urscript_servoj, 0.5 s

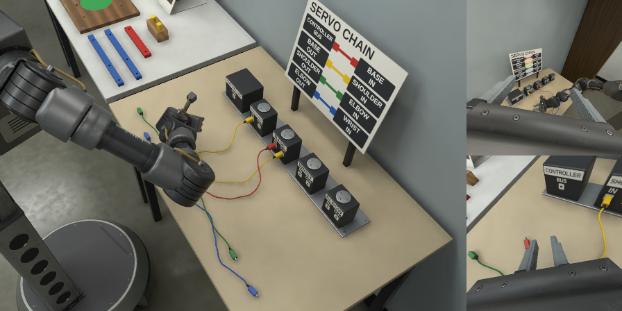R joints 34 47 -76 107 -3 -42 -114, 528 -209 83, 67 29 -68, 40 -92 0, 26. L joints 110 44 -60 143 -51 -9 -43, 401 38 653, 41 -87 -29, -91 -41 -5, 110. Torso joints 896. Camera -145 -1010 1199, 46 42 -78, 68 -73 0
servoj([0.5909, 0.8205, -1.3303, 1.8628, -0.0473, -0.7305, -1.9889]) # right
rq_move(195) # right
servoj([1.9129, 0.7658, -1.0445, 2.4881, -0.8928, -0.1636, -0.7449]) # left
rq_move(0) # left
set_torso([0.896])

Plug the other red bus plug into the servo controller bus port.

servoj([0.6312, 0.7233, -1.3810, 1.7425, -0.1423, -0.5664, -2.0854]) # right
servoj([1.9137, 0.7654, -1.0444, 2.4891, -0.8930, -0.1641, -0.7435]) # left
